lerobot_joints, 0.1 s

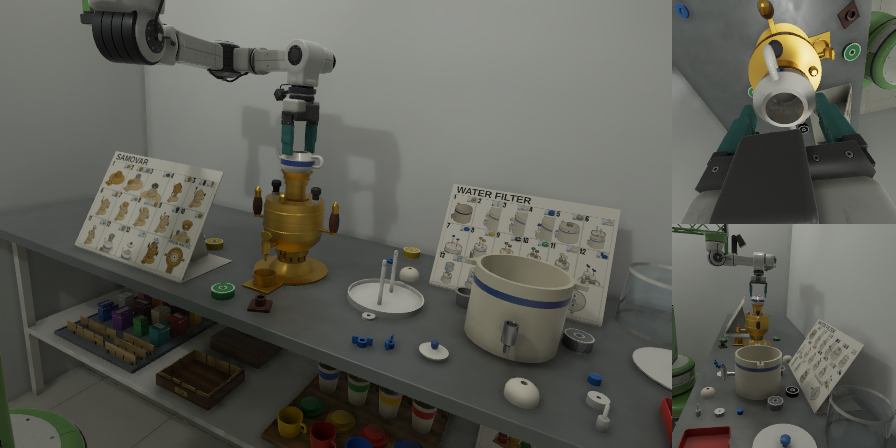R joints -17 88 89 116 -89 -92 -3, 620 -249 340, 0 0 -100, -100 9 0, 83. Torso joints 503. Base. Camera -313 -831 469, 86 42 -28, 46 -88 9
{"j1.pos": -16.9, "j2.pos": 88.5, "j3.pos": 88.9, "j4.pos": 115.6, "j5.pos": -88.9, "j6.pos": -91.8, "j7.pos": -3.3, "grip.pos": 88, "t1.pos": 503.4, "forward.pos": 0.0, "left.pos": 0.0, "turn_left.pos": 0.0}

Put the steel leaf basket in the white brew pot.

{"j1.pos": -16.7, "j2.pos": 90.2, "j3.pos": 86.0, "j4.pos": 115.4, "j5.pos": -91.8, "j6.pos": -93.7, "j7.pos": -3.3, "grip.pos": 81, "t1.pos": 503.6, "forward.pos": 0.0, "left.pos": 0.1, "turn_left.pos": 0.0}
